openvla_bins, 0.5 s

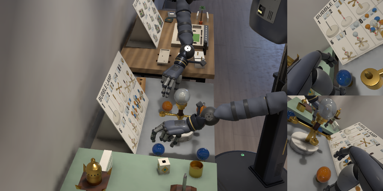R 127 -11 1801, -21 94 27, -52 13 -84, 84, tips 15 -3 125, 24 96 125, 6 96 126, -10 40 66, -21 39 59. L 79 184 1532, -40 77 50, 92 34 20, 64, tips 15 -7 125, 24 -86 125, 6 -86 125, -10 -40 66, -21 -39 60. Camera 1864, 2 -84 -54

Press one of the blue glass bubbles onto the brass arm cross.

128 128 128 128 128 128 224 128 128 128 128 128 128 128 128 128 128 128 128 128 128 128 116 150 143 128 129 129 170 128 128 128 128 128 128 128 128 128 128 128 128 128 128 128
